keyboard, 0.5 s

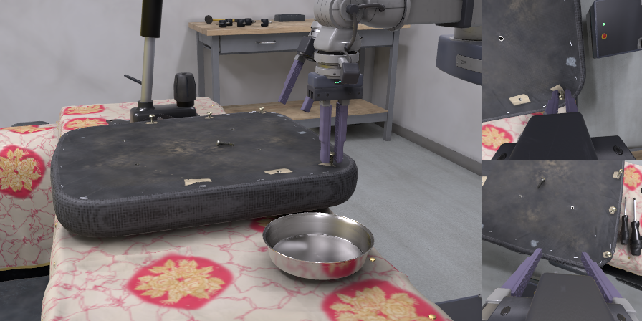R 114 261 1158, -41 88 -22, -47 0 88, 80. L 150 289 875, 0 100 0, 98 0 18, 12. Camera 378, 0 32 95, 100 1 0

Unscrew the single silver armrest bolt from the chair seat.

L> w1 q60 x3
